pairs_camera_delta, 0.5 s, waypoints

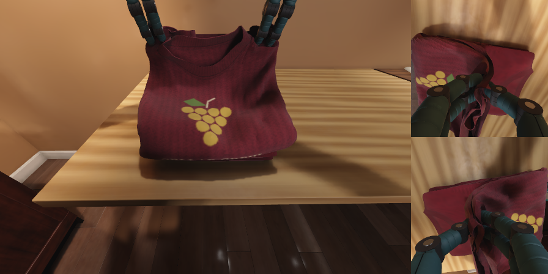R 118 -199 270, -10 72 68, -13 67 -73, 1, tips 0 -13 146, 12 6 147, -12 5 147. L -99 -202 268, 14 71 69, -15 -67 73, 0, tips 0 12 146, 12 -4 147, -12 -4 146. Base. Head 0 42. Camera 243, 0 -74 -67

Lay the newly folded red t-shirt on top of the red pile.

R: position x=+0 y=-2 z=+33 rotation rx=-0.7 ry=+1.1 rz=-0.1 grip=-1 thumb thumb_x=+0 thumb_y=+29 thumb_z=-17 index index_x=+0 index_y=-22 index_z=-13 middle middle_x=+0 middle_y=-23 middle_z=-13 | L: position x=-1 y=-2 z=+32 rotation rx=-0.8 ry=-1.5 rz=-0.5 thumb thumb_x=+0 thumb_y=-28 thumb_z=-16 index index_x=+0 index_y=+23 index_z=-13 middle middle_x=+0 middle_y=+21 middle_z=-12 | base forward=+0 left=+0 turn_left=+0.0
